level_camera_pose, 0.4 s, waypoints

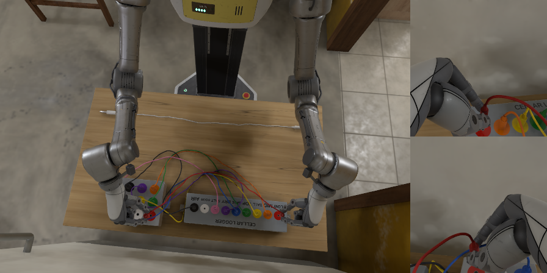R -194 904 40, 55 82 -16, -27 0 -96, 2, tips 16 37 135, 17 63 136, 7 48 68, -11 46 60. L 249 943 42, -57 82 -4, -7 0 100, 0, tips 16 -38 135, 17 -61 136, 7 -49 68, -11 -46 61. Base. Camera 1045, -1 95 31, 100 1 0
R451726260555582484473500404002t500500500i500500500m500500500r500500500 L562736261443582496493500600000t500500500i500500500m500500500r500500500 B500500500

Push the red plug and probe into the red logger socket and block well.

R451726260555582484473500404000t501509497i501491497m500500501r500500501 L562736261443582495492500600000t502492497i501508497r500500501
